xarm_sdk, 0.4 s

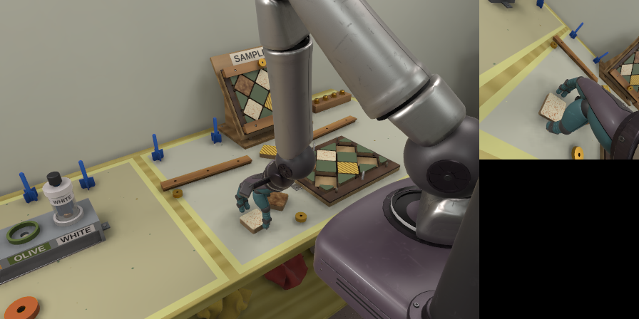R 414 84 28, 0 -1 -100, 100 6 0, 66, tips 15 6 125, 24 87 126, 6 88 125, -10 40 66, -22 39 59. Base. Camera -134 464 610, 72 -45 -53, -55 -83 -4
arm.set_servo_cartesian([413.9, 84.1, 28.4, -180.0, 0.4, 93.4])
arm.set_gripper_position(587)
arm.move_thumb(15.2, 6.3, 124.7)
arm.move_index(23.6, 87.4, 125.5)
arm.move_middle(6.2, 87.9, 125.5)
arm.move_ring(-9.7, 40.4, 65.9)
arm.move_little(-21.6, 39.2, 59.4)
base.move(0.0, 0.0, 0.0)

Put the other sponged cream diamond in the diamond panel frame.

arm.set_servo_cartesian([414.3, 82.6, 19.5, -180.0, 0.3, 93.4])
arm.move_thumb(15.2, 6.6, 124.7)
arm.move_index(23.6, 87.6, 125.5)
arm.move_middle(6.2, 88.6, 125.4)
arm.move_ring(-9.7, 40.5, 65.4)
arm.move_little(-21.1, 39.0, 59.0)
base.move(0.0, -0.2, 0.0)
